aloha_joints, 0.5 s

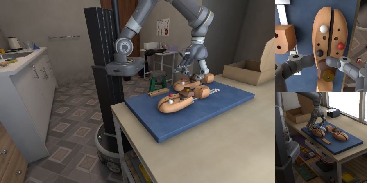R joints -35 33 -63 112 17 67 161, 526 -132 93, 0 0 -100, -71 70 0, 20, tips 0 -24 158, 30 109 170, 0 19 160, -30 109 169. Torso joints 652. Base. Camera 498 -854 343, -34 83 -43, 93 36 -5
[-0.605, 0.569, -1.104, 1.953, 0.288, 1.178, 2.806, 0.13, 0.000, -0.024, 0.158, 0.030, 0.109, 0.170, 0.000, 0.019, 0.160, -0.030, 0.109, 0.169, 0.652, 0.000, 0.000, 0.000]

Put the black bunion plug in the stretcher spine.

[-0.626, 0.577, -1.139, 1.945, 0.285, 1.209, 2.788, 0.17, 0.000, -0.026, 0.158, 0.030, 0.124, 0.157, 0.000, 0.023, 0.160, -0.030, 0.123, 0.158, 0.652, 0.000, 0.000, 0.000]
